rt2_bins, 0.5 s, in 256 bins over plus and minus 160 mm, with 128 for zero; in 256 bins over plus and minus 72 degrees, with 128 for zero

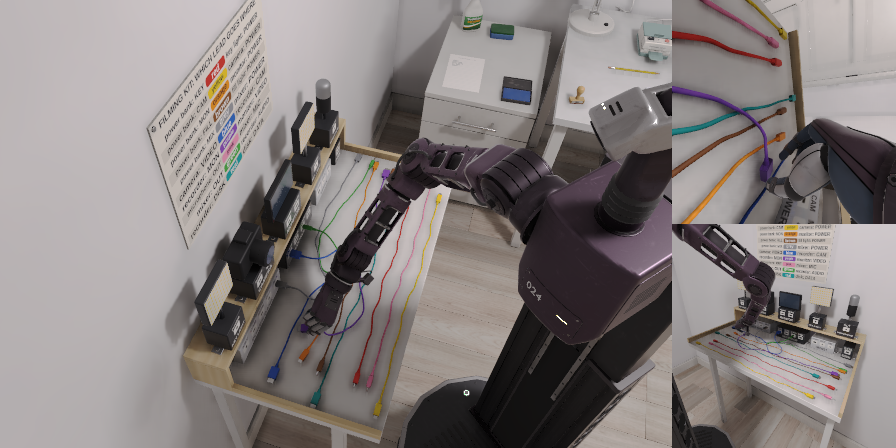R 357 -378 813, 50 -34 -79, 56 83 0, 15, tips 12 20 105, 13 58 105, 6 37 62, -8 33 56, -18 33 50. Base. Camera 661 236 2048, -32 -53 -78, -85 52 0

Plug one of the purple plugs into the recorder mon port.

0 128 129 118 128 127 128 208 128 128 128 128 128 128 128 128 128 128 128 128 128 128 128 128 128 128
